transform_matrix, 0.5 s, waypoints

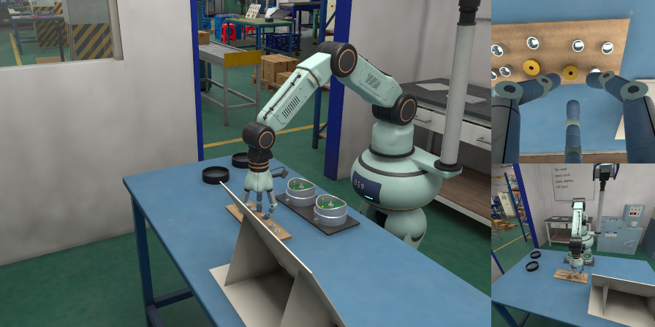R 592 62 71, 0 1 -100, 55 84 1, 36, tips 0 -26 146, 23 13 147, -23 13 147. Base. Camera 1201 1089 749, -44 -81 -39, -88 48 0
matrix: -0.836 0.549 -0.003 0.592 0.549 0.836 0.011 0.062 0.009 0.008 -1.000 0.071; gripper: 0.036; thumb: 0.000 -0.026 0.146; index: 0.023 0.013 0.147; middle: -0.023 0.013 0.147
base: 0.000 0.000 0.000

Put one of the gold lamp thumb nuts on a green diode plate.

matrix: -0.835 0.550 -0.003 0.590 0.550 0.835 0.011 0.059 0.009 0.007 -1.000 0.023; middle: -0.022 0.013 0.146
